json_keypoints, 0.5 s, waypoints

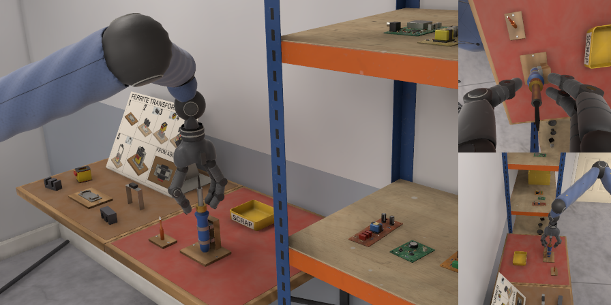R 693 -274 149, 1 1 -100, 100 0 1, 46, tips 0 -35 177, 15 34 178, -15 34 178. Base. Camera 91 -1566 800, 45 83 -34, 86 -50 -7
{"arm": {"points": [692.8, -275.2, 269.1, 660.2, -274.3, 149.0, 726.6, -274.5, 149.3], "thumb": [0.0, -35.2, 176.6], "index": [15.2, 33.7, 177.9], "middle": [-15.2, 33.7, 177.9]}, "base": [0.0, 0.0, 0.000]}

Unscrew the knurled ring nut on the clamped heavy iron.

{"arm": {"points": [692.5, -275.1, 263.1, 660.2, -269.0, 142.9, 726.0, -279.7, 143.2], "thumb": [0.0, -35.5, 176.7], "index": [15.2, 34.0, 178.0], "middle": [-15.2, 34.0, 178.0]}}
